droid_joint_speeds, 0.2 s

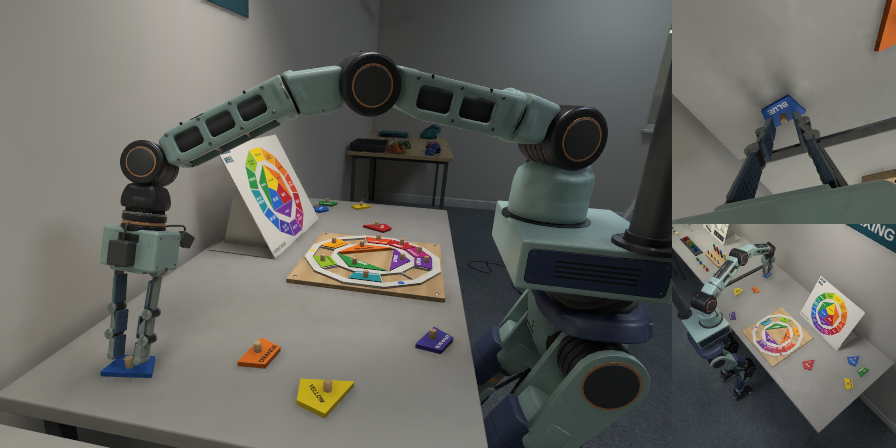R joints -23 73 -5 44 23 57 104, 672 326 42, 2 29 -96, -100 6 -1, 33. Torso joints 376. Base. Camera 260 827 427, 18 -94 -29, -98 -20 4

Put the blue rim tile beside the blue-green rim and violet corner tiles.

[-0.01, 0.05, 0.00, -0.02, 0.00, -0.02, 0.00, 1.00, 0.000, 0.000, 0.000, 0.00]
